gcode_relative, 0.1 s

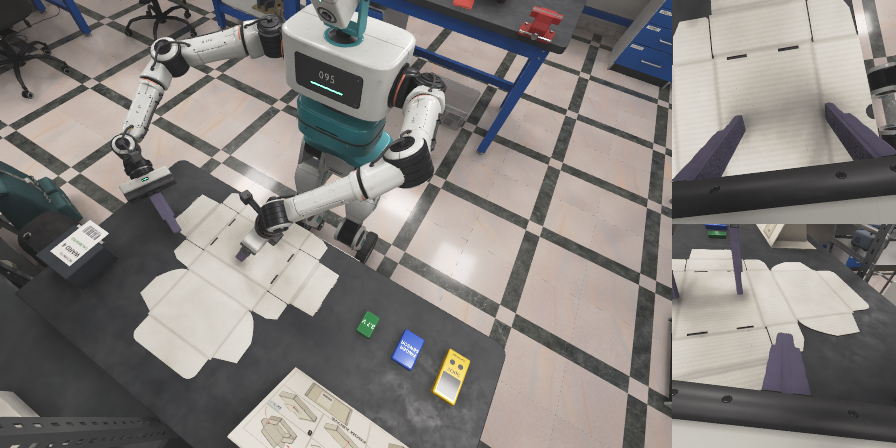R 617 -203 51, 35 81 -47, 92 -40 0, 0. L 524 -8 19, -1 -43 -90, -100 3 0, 111. Base. Camera 809 375 847, -48 -22 -85, -50 86 6

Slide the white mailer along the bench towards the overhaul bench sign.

T2 G91 G1 X-13.5 Y0.5 Z0.0 A0.0 B0.0 C0.0 S112.0
